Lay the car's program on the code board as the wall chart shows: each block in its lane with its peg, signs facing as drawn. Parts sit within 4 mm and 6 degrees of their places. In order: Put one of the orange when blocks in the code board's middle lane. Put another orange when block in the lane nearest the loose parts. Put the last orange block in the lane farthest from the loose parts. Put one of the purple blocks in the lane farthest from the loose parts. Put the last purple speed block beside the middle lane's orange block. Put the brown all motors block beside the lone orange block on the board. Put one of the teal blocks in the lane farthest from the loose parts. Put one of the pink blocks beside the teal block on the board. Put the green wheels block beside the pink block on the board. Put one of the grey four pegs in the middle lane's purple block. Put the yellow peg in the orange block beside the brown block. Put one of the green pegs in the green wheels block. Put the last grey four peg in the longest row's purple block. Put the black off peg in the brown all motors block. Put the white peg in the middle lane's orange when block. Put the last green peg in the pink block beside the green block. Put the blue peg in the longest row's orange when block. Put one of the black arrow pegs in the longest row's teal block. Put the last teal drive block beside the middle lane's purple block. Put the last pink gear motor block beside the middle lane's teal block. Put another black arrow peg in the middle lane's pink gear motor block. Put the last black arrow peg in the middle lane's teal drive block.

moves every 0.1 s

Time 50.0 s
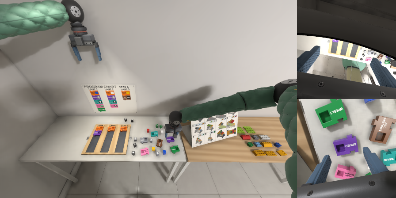C539 R545679352500600500401500488070e653561330 L414551400500600500600500501110e336516302

R500519499
R501522499
R501517500
R501512499
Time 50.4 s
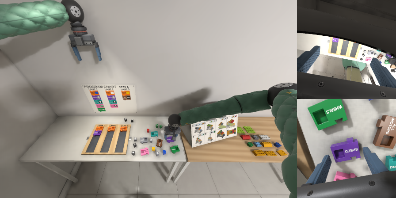C539 R545688353500600500401500488070e651567332 L414551400500600500600500501110e336516302

R500506499
R500502498e493502505
hold
R501499499
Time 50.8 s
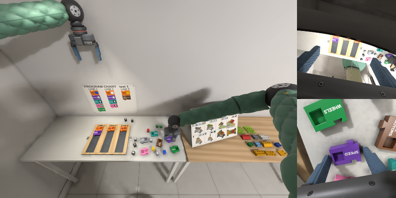C539 R545690352500600500401500488070e650567332 L414551400500600500600500501110e336515302

hold
R501499499501500500460
R500499499501500500460
R500499499500500500460
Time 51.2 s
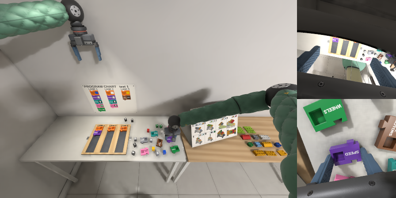C539 R545690353500600501401500488057e650567332 L414551400500600500600500501110e336515302

R501499499500500500490
R501498499500500500490
R501492499500500500490
R500484499
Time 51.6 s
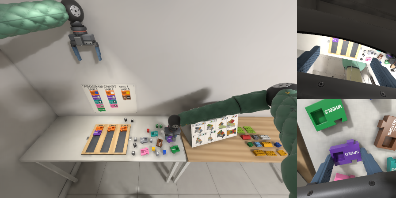C539 R545688352500600501401500488057e650567332 L414551400500600500600500501110e336515302

R498477500
R494475500e497487504
R482478500e487491512
R468483502500501501500e473497521
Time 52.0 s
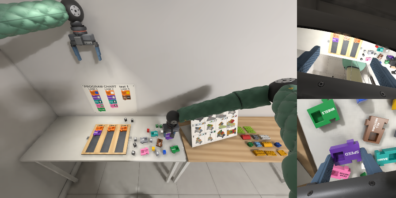C539 R539678353500600501401500489057e649562334 L414550400500600500600500501110e335515302

R452490504e461502530
R441494506500501501500e451509534
R435497505499502501500e445514534
R435498506500502502500e443513531
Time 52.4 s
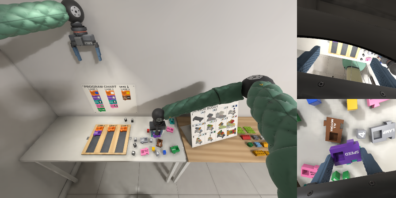C539 R514677355499600500400499491057e630564346 L414551400500600500600500501110e336516301

R436499505500502502500e442512528
R436498505500502502500e443514524
R435498505500502502500e441514521
R437498505501501502500e442515517
